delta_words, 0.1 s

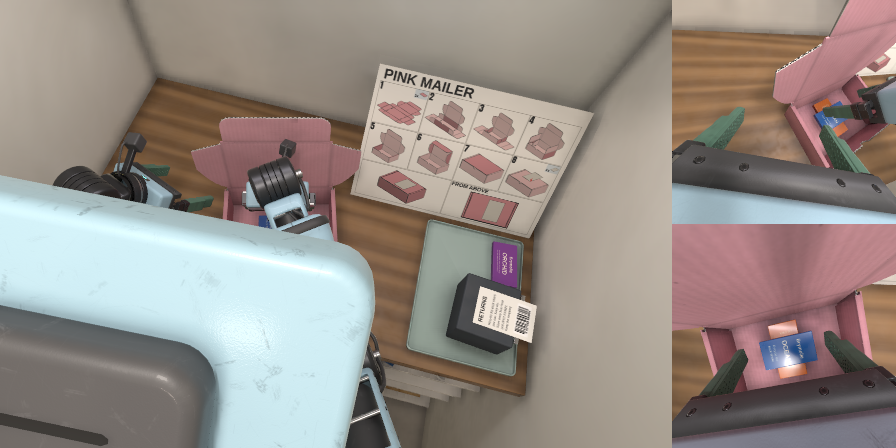R -61 823 443, -1 95 31, 100 0 4, 107. L -241 760 446, 44 72 54, 81 -5 -59, 105. Base. Camera 915, 6 90 44, 100 -6 0

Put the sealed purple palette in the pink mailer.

R right 29 up 24 near 5 tipaway 3 cw 6 tipleft 1 L right 0 B500500500
